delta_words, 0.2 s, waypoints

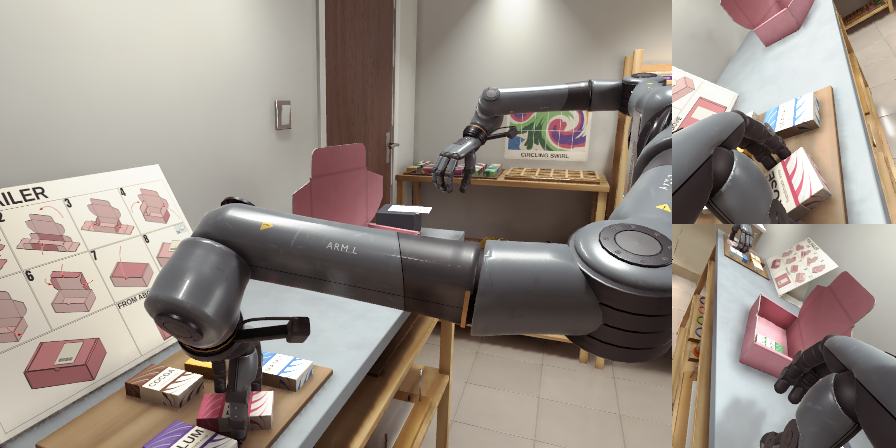R 309 226 1316, -12 99 -7, -84 -14 -53, 40, tips 16 19 123, 26 75 125, 6 75 124, -15 75 120. L -114 353 538, 0 100 5, 6 5 -100, 66, tips 17 -5 123, 27 -87 125, 6 -88 125, -16 -89 121. Base. Camera 1240, 0 24 97, 100 1 0

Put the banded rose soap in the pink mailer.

R right 0 open 1t500500500i500500500m500500500r500499500 L right 0 close 2t500497500i500502500m500502500r500503500
